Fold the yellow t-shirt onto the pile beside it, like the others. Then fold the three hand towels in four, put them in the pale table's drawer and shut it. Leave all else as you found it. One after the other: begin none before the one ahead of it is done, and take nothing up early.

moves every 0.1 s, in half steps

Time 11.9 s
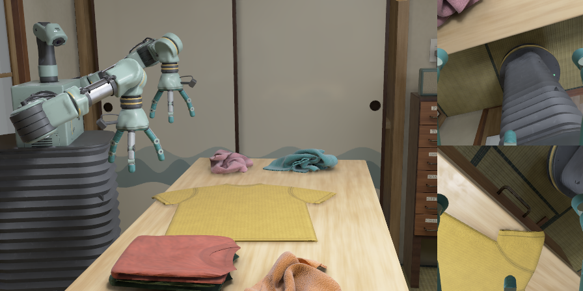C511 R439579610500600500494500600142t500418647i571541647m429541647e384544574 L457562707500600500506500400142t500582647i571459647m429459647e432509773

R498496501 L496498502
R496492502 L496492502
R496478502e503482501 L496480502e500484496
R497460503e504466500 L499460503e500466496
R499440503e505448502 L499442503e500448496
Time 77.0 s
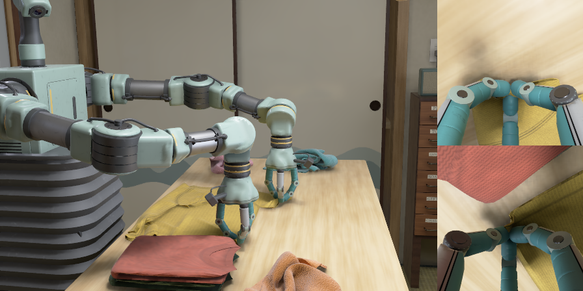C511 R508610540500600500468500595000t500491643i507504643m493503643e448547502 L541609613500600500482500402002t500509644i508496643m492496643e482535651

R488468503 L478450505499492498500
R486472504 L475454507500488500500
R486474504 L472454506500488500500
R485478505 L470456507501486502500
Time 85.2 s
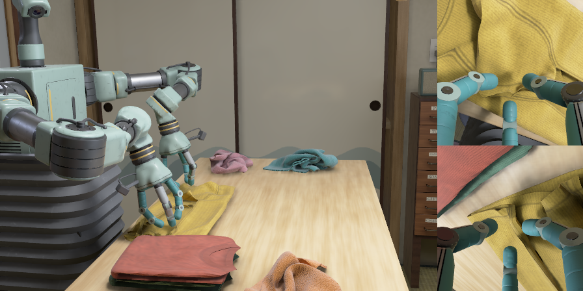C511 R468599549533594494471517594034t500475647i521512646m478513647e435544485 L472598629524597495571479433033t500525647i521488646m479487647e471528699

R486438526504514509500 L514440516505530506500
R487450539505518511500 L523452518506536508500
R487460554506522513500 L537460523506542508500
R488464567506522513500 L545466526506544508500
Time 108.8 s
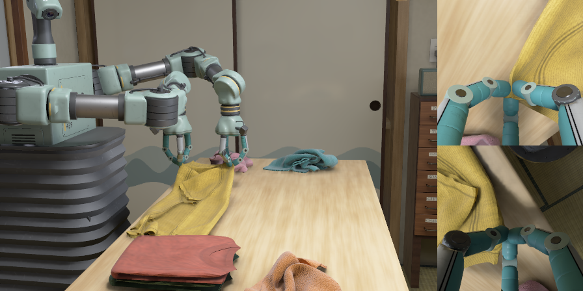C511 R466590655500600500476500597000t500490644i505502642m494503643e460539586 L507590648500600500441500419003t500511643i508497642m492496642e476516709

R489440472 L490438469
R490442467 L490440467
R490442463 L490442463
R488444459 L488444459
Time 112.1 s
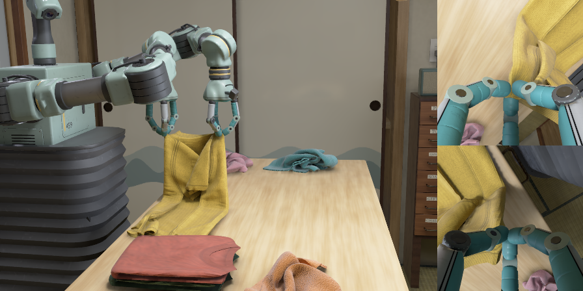C511 R458562625500600500476500597000t500490644i505502642m494503643e458520557 L500562617500600500441500419003t500511643i508497642m492496642e475499684

R492506497512500497500 L494506496512500497500
R491512495520500495500e498554466 L490512493520500495500
R490516493524500496500 L489514490524500496500
R490518493526500495500 L487516491526500495500
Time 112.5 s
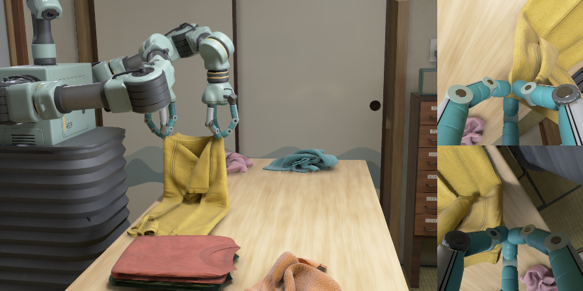C511 R458564625502600509476492597000t500490644i505502642m494503643e457526553 L499564617502600508441508419003t500511643i508497642m492496642e474497678

R490518493526500495500 L487516491526500495500
R489516496524500496500 L488516492524500496500
R490512498521500497500 L490512493520500495500
R493508499 L494508496514500496500
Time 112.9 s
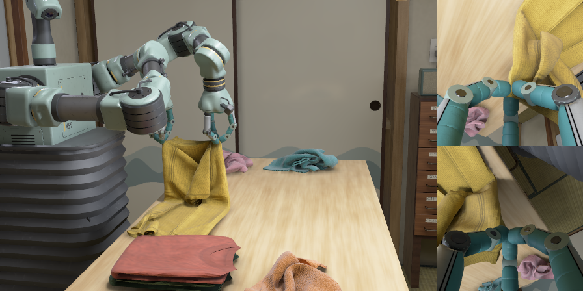C511 R456567624504597523475479594000t500490644i505502642m494503643e455536547 L497567616504597522442521421002t500511643i508497642m492496642e473496669

L496502500
hold
hold
hold
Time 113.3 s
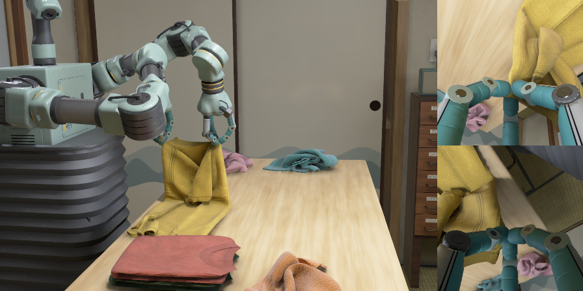C511 R456567624505597526475476594000t500490644i505502642m494503643e455538546 L497567616505597526442524422002t500511643i508497642m492496642e472496667

hold
hold
B500499500
B500493500
B501480500
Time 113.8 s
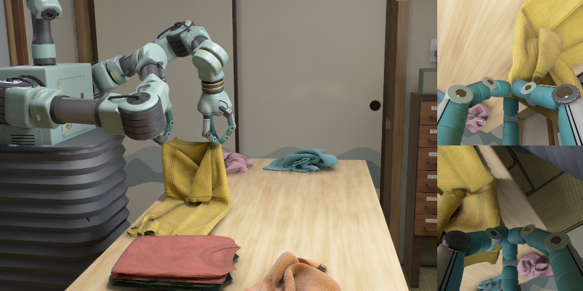C511 R456568624505597525475477594000t500490644i505502642m494503643e455538545 L497567615505597525442523422002t500511643i508497642m492496642e472496666

B502465500
B502452500
B502443500
B503437501
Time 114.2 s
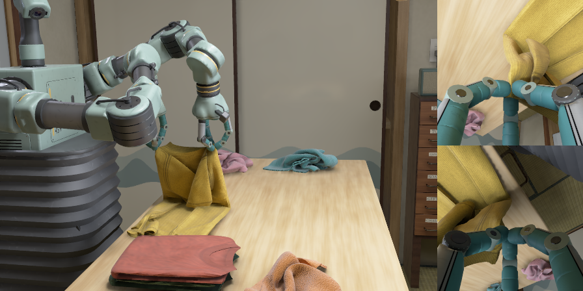C511 R453567603505597526475476594000t500490644i505502642m494503643e452538527 L494568595505597525442524422002t500511643i508497642m492496642e469496648

B503436501
B503440500
B502447500
B502457500
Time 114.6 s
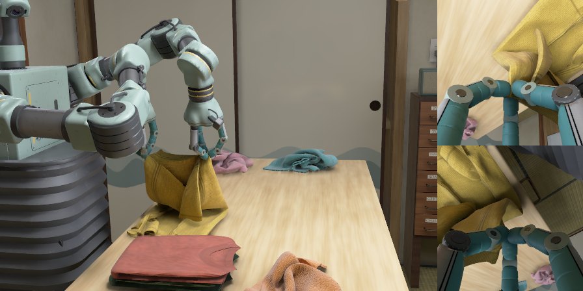C511 R449567580505596526475476594000t500490644i505502642m494503643e449538504 L491568571505596526442524422002t500511643i508497642m492496642e466496625

B501470500
B501485500
L498498510498500501500
hold
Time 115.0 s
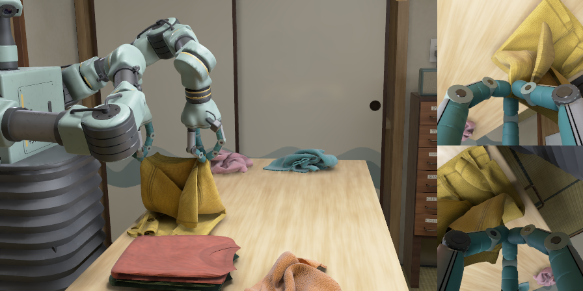C511 R449567575505597526475476594000t500490644i505502642m494503643e448538497 L490567566505597525442524422002t500511643i508497642m492496642e465496618

hold
hold
L496496491
hold
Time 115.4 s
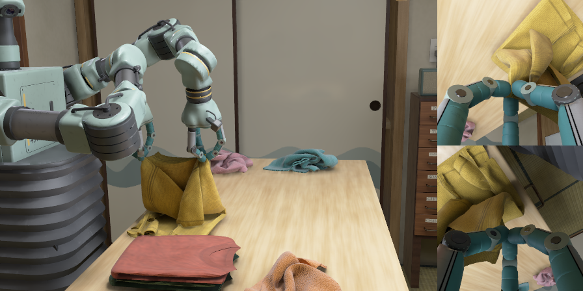C511 R449567575505597526475476594000t500490644i505502642m494503643e448538497 L490567567505597525442523422002t500511643i508497642m492496642e465496618

hold
hold
hold
hold
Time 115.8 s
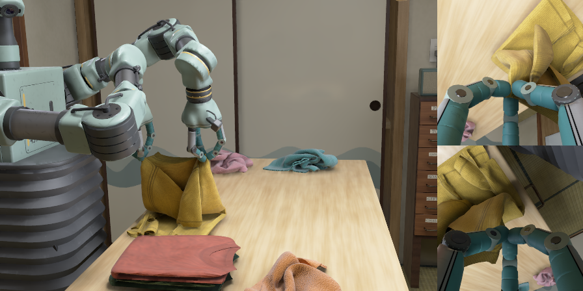C511 R449567575505597526475476594000t500490644i505502642m494503643e448538496 L490567567505597525442523422002t500511643i508497642m492496642e465496617

hold
hold
hold
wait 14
R497502499502500499500 L497502499
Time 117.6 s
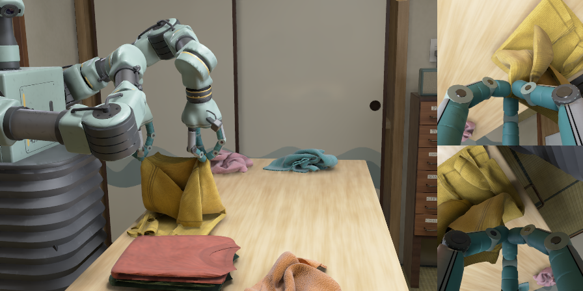C511 R449567575505597526475476594000t500490644i505502642m494503643e448538496 L490567567505597525442523422002t500511643i508497642m492496642e465496618

R496506495 L496506495502500499500
R495514489506502499500 L493514490504502500500
R493518485508502499500 L493518484506502499500
R493526479513504499500 L491526480509504500500
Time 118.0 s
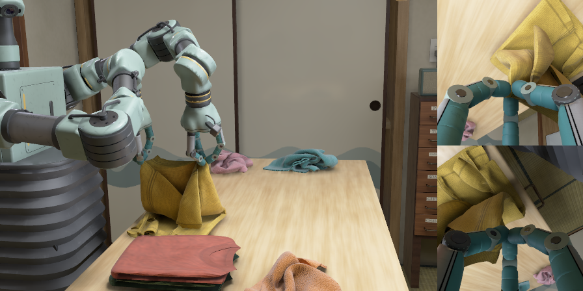C511 R448570574505596528476474593000t500490644i505502642m494503643e447541494 L489569565505596527442525423002t500511643i508497642m492496642e465497615

R490530478514504498500 L489530476511504500500
R491534475517504499500 L488536474511504500500
R491536475516504497500 L488536473510504498500
R491538475514502498500 L488538474510504498500
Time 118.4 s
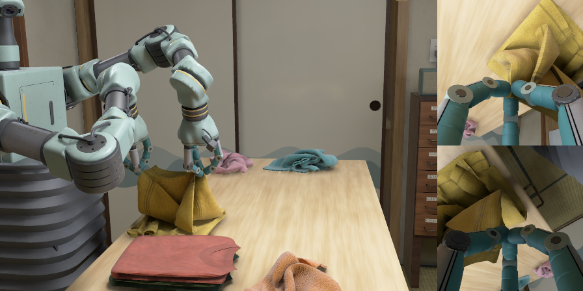C511 R447576569507592537477465591000t500490644i505502642m494503643e442550486 L488576561506594533440530426002t500511643i508497642m492496642e464501607

R489538476514504498500 L489536476513504499500
R490538478515504500500 L489538476513504499500
R491538480517504499500 L491538475511504500500
R492540482514502498500 L490540478510502498500
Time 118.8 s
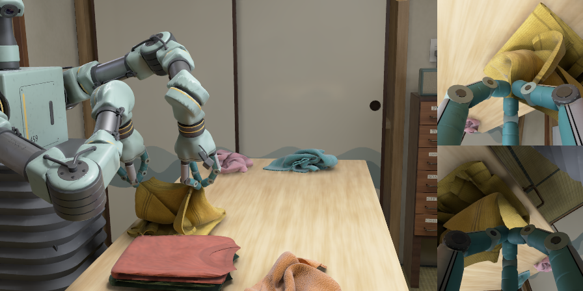C511 R446582566509589545479457588000t500490644i505502642m494503643e434560479 L487583556508592539438535430002t500511643i508497642m492496642e463505598

R493540484514502498500 L491540480508502499500
R493542484513502499500 L490540483508502499500
R493542484513502499500 L492540482506502499500
R493544485511502500500 L490542483508502499500
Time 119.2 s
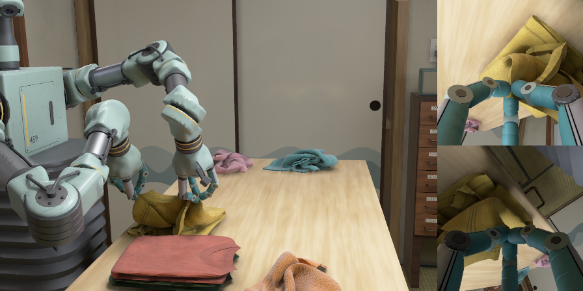C511 R445590563510585552479451585000t500490644i505502642m494503643e425570473 L485590553508590544438539432002t500511643i508497642m492496642e461511591

R493544485511502500500 L493542484508502499500e491552460
R493544485511502500500 L491542484508504499500e492558464
R492542486511502500500 L492540486509502500500
R492538488510502498500 L492536486506502499500
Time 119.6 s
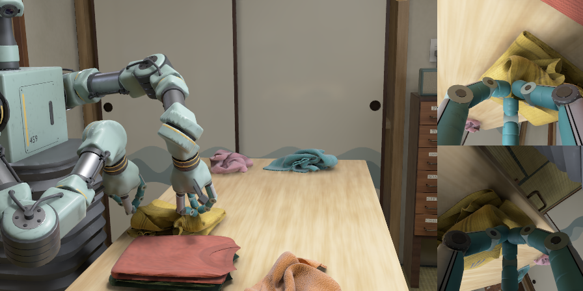C511 R444597560511581557480445581000t500490644i505502642m494503643e416577468 L484597550509587548437543435002t500511643i508497642m492496642e459519586

R493532490508502499500 L492530488506502499500
R495524494506502499500 L494522492e492536482
R497518497504502500500 L496516495e496534486
R497510499 L497508499502500499500
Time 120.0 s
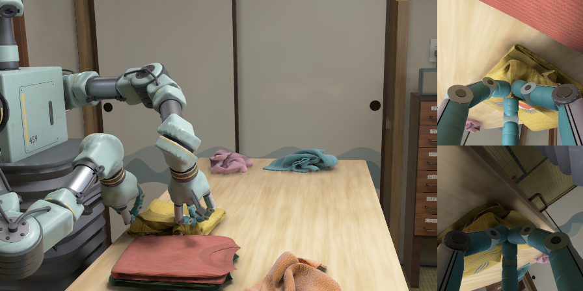C511 R443602559512579560481442579000t500490644i505502642m494503643e409581466 L484601548510586550437544436002t500511643i508497642m492496642e458524582

R498504501502500499500
hold
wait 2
L497498503
hold
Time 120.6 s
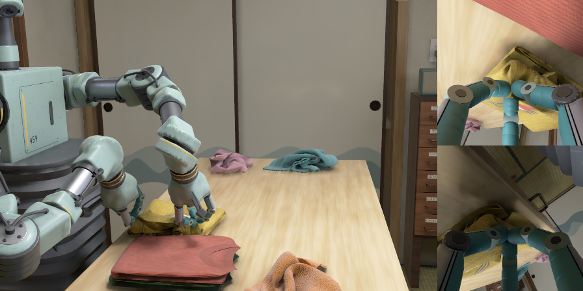C511 R443602559512579561481442579000t500490644i505502642m494503643e408582465 L484601548510586551437545437002t500511643i508497642m492496642e458526581

R500498504
hold
hold
R500496504
hold
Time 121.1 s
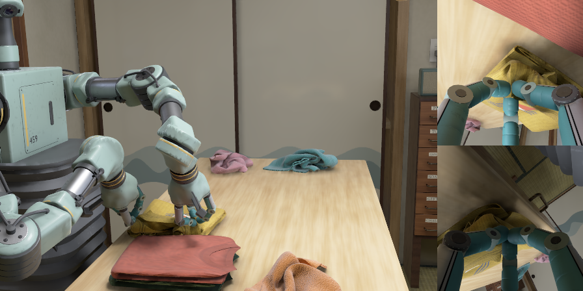C511 R444602559512579561480442579000t500490644i505502642m494503643e408582466 L484601548510586551437545437002t500511643i508497642m492496642e458526582

hold
hold
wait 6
R498492505 L498492505
R499486507 L500486509
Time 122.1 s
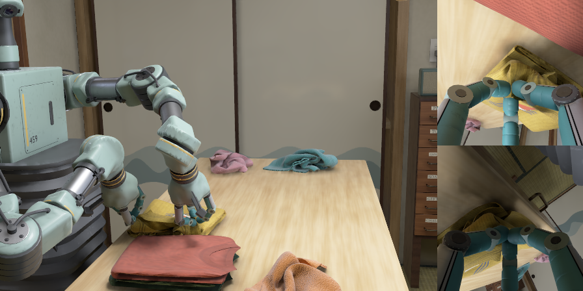C511 R444602559512579561480442579000t500490644i505502642m494503643e409582466 L484601548510586551437545437002t500511643i508497642m492496642e458526582

R499476513 L500476515
R500470515 L502470519
R503462521 L504462523502498499500
R504454523 L504456524
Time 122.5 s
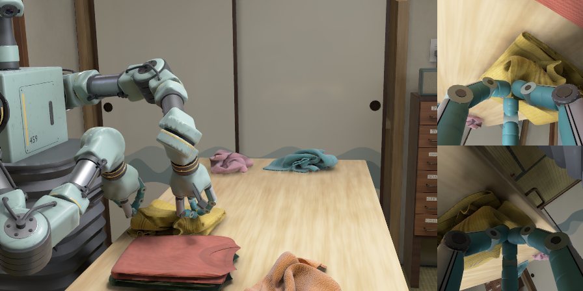C511 R444598561512579561480442579000t500490644i505502642m494503643e412580468 L484597550510586551437545437002t500511643i508497642m492496642e459522584

R503446527 L503448527
R504440529499498498500 L506440532502498499500
R504434533 L506434537502498499500
R505432535 L507432541504496498500
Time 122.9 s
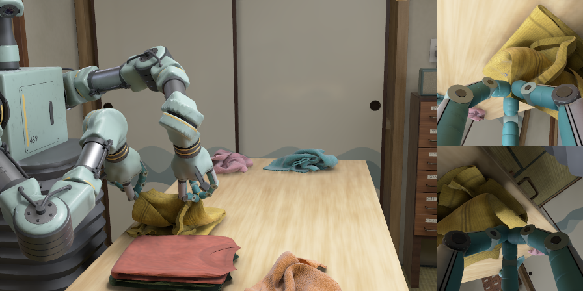C511 R445589565512579560480442579000t500490644i505502642m494503643e420576472 L485589555510585552438546437002t500511643i508497642m492496642e460514588

R507434539 L508434542
R506438543 L510438546504496498500
R509442549500498500500 L510442551
R510444552 L512446556504498498500
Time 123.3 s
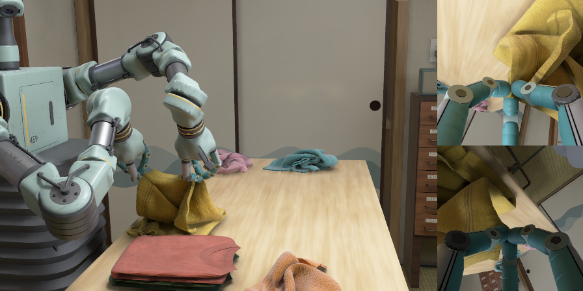C511 R447577573512579560479442579000t500490644i505502642m494503643e430569479 L488577563510584554440548436002t500511643i508497642m492496642e461506594

R511446559 L512446560
R513446562499500498500 L514448564504498498500
R513450567499500498500 L513450569504498498500e507466554
R513454569 L515454572
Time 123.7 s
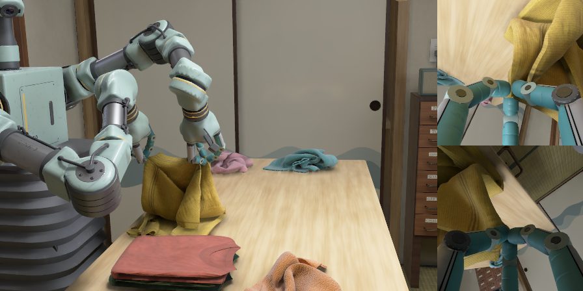C511 R449569583512579560478443579000t500490644i505502642m494503643e439562489 L490569573510583555441550437002t500511643i508497642m492496642e461498603

R515460572 L516458574504500498500
R516466574501498497500 L514466575504500498500
R516474574 L514474575505500498500
R515484572 L514484575
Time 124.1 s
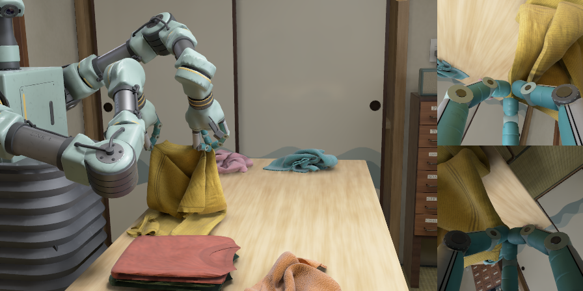C511 R452564595512579560477443579000t500490644i505502642m494503643e446557501 L493564585511581557441552438002t500511643i508497642m492496642e462493613

R515492572 L516492574504498500500
R516498574 L516498574
R517502576502500499500 L517502576504500500500
R518504578 L518504578504500498500
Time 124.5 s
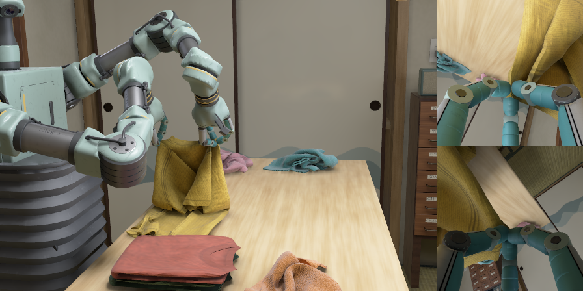C511 R456564607512579561477443579000t500490644i505502642m494503643e449555512 L497564598511580559441553438002t500511643i508497642m492496642e463491622

R518506578 L516506578
R515508577502500499500 L517508576504500498500e507510560
R517508576 L517510576
R516510574 L515512572
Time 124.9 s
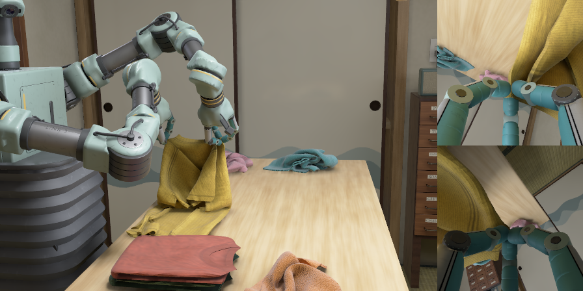C511 R458565618512578561477442578000t500490644i505502642m494503643e450555523 L499565609511579560442554439002t500511643i508497642m492496642e464491633

R515516572504500498500 L514516570504500498500
R513522569 L512520569504500498500
R512526565 L512526565504500498500
R509528559e494508545 L510528561504500500500
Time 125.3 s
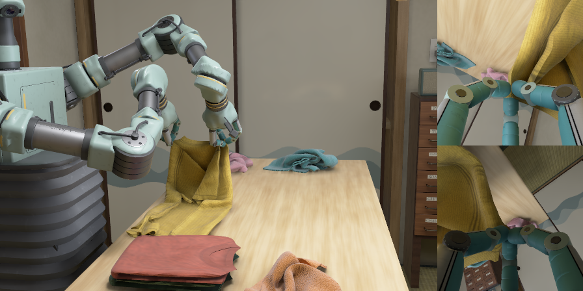C511 R462570632512577562477441577000t500490644i505502642m494503643e450557533 L503570622512578561442555440002t500511643i508497642m492496642e464493641

R509526553e497498537 L509528553
R508526547e496500530 L508526547
R507520539502502499500i481490485e495504524 L505522540502500499500
R504518533 L506516532
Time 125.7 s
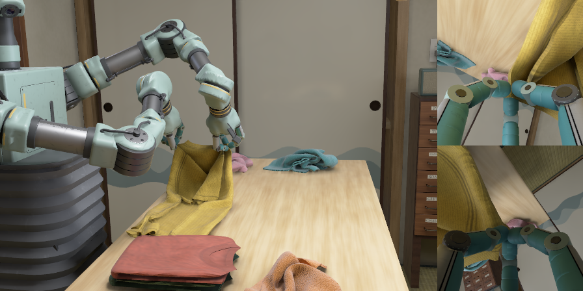C511 R464574640512577562477441577000t500490644i505502642m494503643e449557539 L504574631512577562442556441002t500511643i508497642m492496642e465496647

R503512525 L503510525
R502508519502500499500 L502508519502500499500e505520515
R500502511 L501504513
hold
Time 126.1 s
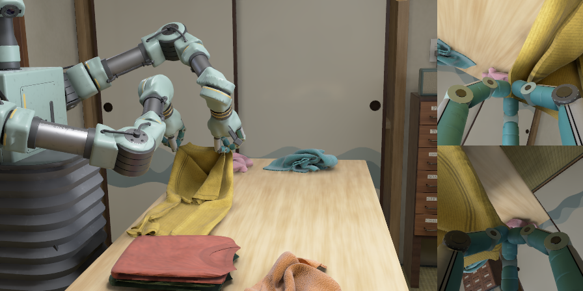C511 R464576643512577563477441577000t500490644i505502642m494503643e448558542 L505576634512577563442557441002t500511643i508497642m492496642e465498650

hold
hold
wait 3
R498498495 L497496497
hold
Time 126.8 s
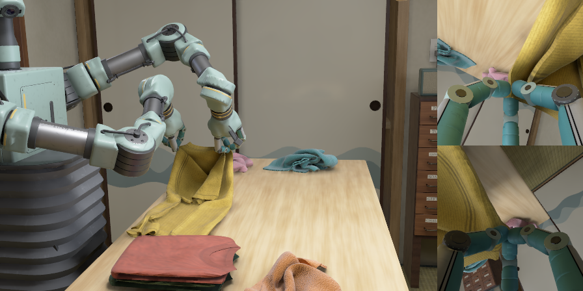C511 R464576643513577563477440577000t500490644i505502642m494503643e448558542 L505576634512577563442557441002t500511643i508497642m492496642e465498650

hold
hold
hold
B500499500
B500491500
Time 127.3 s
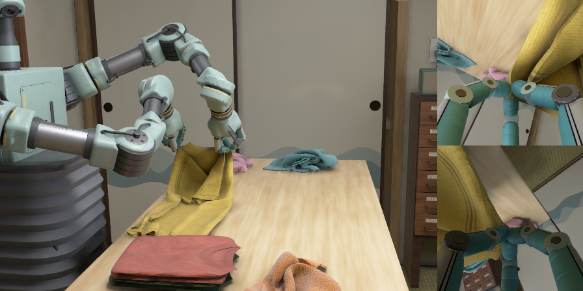C511 R464576643513577563477440577000t500490644i505502642m494503643e448558542 L505576634512577563442557441002t500511643i508497642m492496642e465498650

R497496497 B501477500
B501462501
B501456501
B501461500
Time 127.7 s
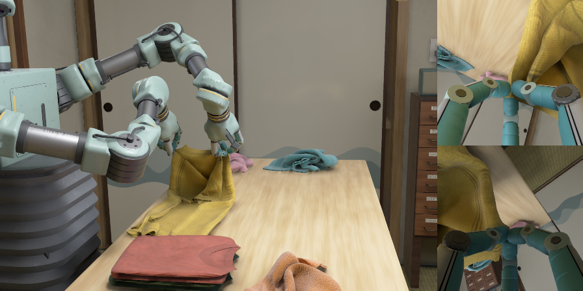C511 R462576627513576563477440577000t500490644i505502642m494503643e447558529 L503576619512577563442557442002t500511643i508497642m492496642e463498637

B501477499
hold
hold
hold
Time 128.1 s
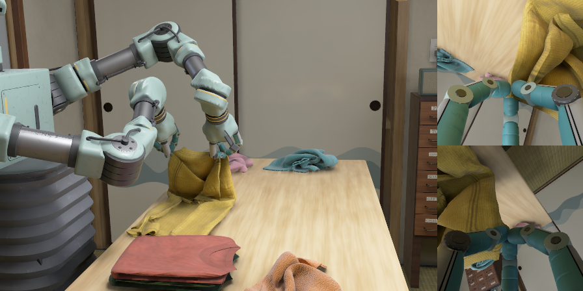C511 R461576626512577563477441577000t500490644i505502642m494503643e445558524 L502576617512577563442557441002t500511643i508497642m492496642e462498633

hold
hold
hold
hold
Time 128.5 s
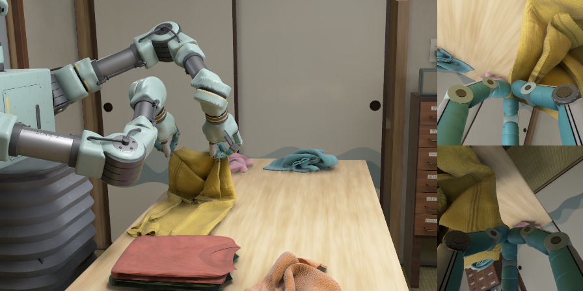C511 R461576624513576563477440577000t500490644i505502642m494503643e446558523 L502576615512577563442557442002t500511643i508497642m492496642e463498632

hold
hold
hold
hold
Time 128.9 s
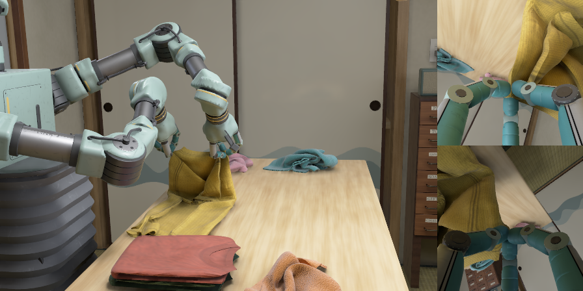C511 R461576625512577563477441577000t500490644i505502642m494503643e445558524 L502576617512577563442557441002t500511643i508497642m492496642e462498633

hold
R497496497 L497496497
hold
hold
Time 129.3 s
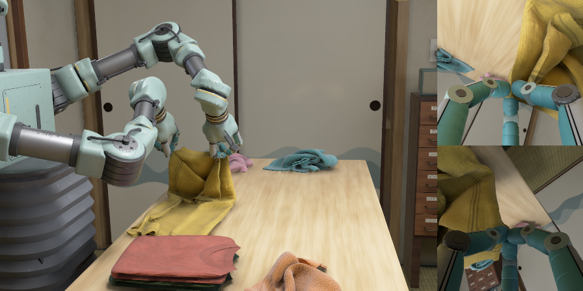C511 R461576625513577563477440577000t500490644i505502642m494503643e445558524 L502576616512577563442557441002t500511643i508497642m492496642e462498633

hold
R497496493 L497496493
R495494485502500499500 L495492485502500499500
R492490473504500498500 L490490474504500498500
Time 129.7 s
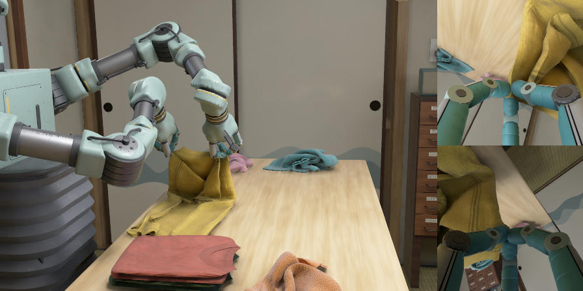C511 R461576624513577563477440577000t500490644i505502642m494503643e446558523 L502576616512577563442557441002t500511643i508497642m492496642e462498632

R489488466506500499500 L488486464505500498500
R485484456506500499500 L485484452506500499500
R484482450506500499500 L482480446508500499500
R482482445506500499500 L483480442508500499500
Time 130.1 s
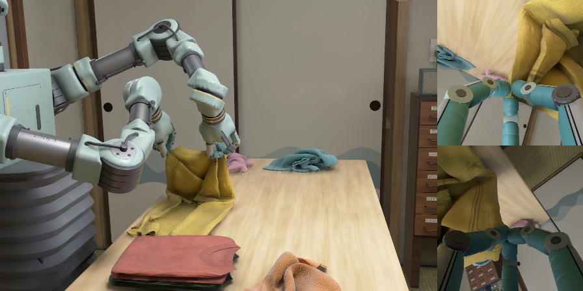C511 R459573617513574566476438575000t500490644i505502642m494503643e446560517 L500573608512574566443560444002t500511643i508497642m492496642e463496625

R483484444508500499500 L482482440507500497500
R483486444508500499500 L482486440507500497500
R483490444508498499500 L482490440508500499500
R483496444506498499500 L481496443508500499500
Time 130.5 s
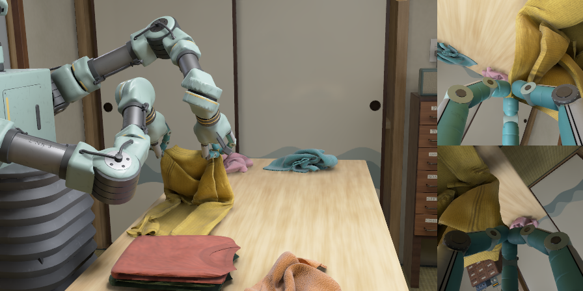C511 R457571608514571569476435572000t500490644i505502642m494503643e445563507 L497571598513571569444563447002t500511643i508497642m492496642e463495615

R483502444506500499500 L483502442506500499500
R483508444506500499500 L483508442506502499500
R482510445506500499500 L483510442
R482516445504500500500 L483514442506502499500
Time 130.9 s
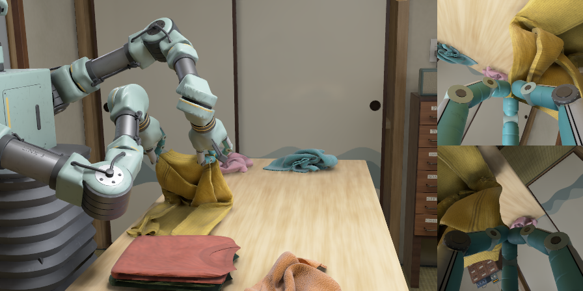C511 R455573600514568572476432570000t500490644i505502642m494503643e443567498 L495573590514569571443565449002t500511643i508497642m492496642e463497604

R482518445504500500500 L483518442506500499500
R483520444504502500500 L483520442506500499500e501534434
R483520444506500499500 L483520444506500499500e499536439
R484518450506500499500 L483518448
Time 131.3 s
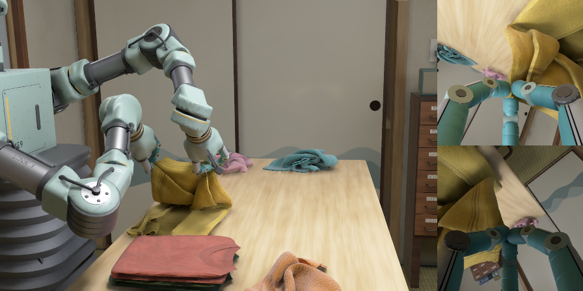C511 R452576591514566573476430568000t500490644i505502642m494503643e438573488 L493576581514566574444567451002t500511643i508497642m492496642e462501594

R485516456504500500500 L485516456504502500500
R490512467 L489510466
R491508475503500501500 L491506475
hold
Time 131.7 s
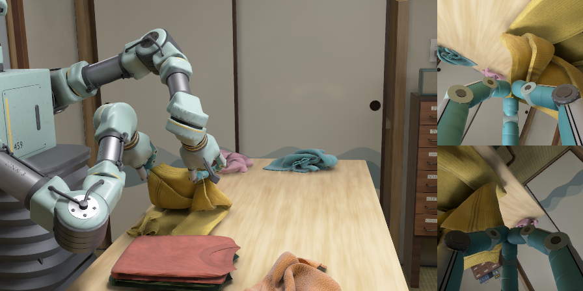C511 R450579584514564575476429566000t500490644i505502642m494503643e434577482 L491579574515564575443568453002t500511643i508497642m492497642e461504587

L496500495
R498498501
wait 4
R499498503 L497498503
L498498505
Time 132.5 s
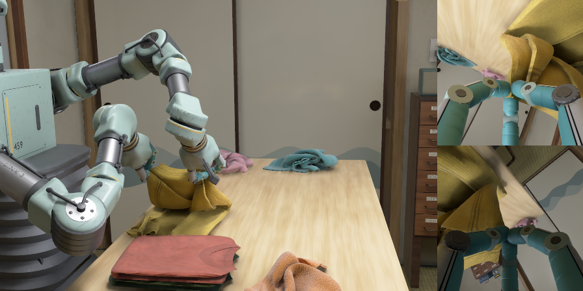C511 R450579584514564576476428565000t500490644i505502642m494503643e433578481 L491579573515564575443568453002t500511643i508497642m492496642e461504586

hold
R497498503
hold
hold
hold
